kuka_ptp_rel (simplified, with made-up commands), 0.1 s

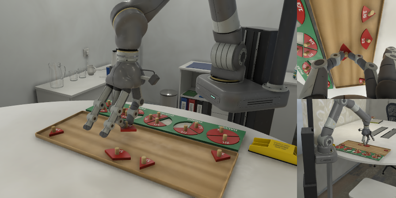R joints -30 22 -4 105 -13 59 -29, 542 238 75, 5 4 -100, 79 60 6, 10, tips 0 -18 176, 30 117 163, 0 15 178, -30 119 162. Torso joints 920. Base. Camera 667 904 393, -26 -90 -35, -96 27 1

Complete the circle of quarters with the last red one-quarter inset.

PTP_REL {A1 -1.80, A2 -2.93, A3 -1.64, A4 4.25, A5 0.01, A6 -1.56, A7 9.26}
GRIP(6.5)
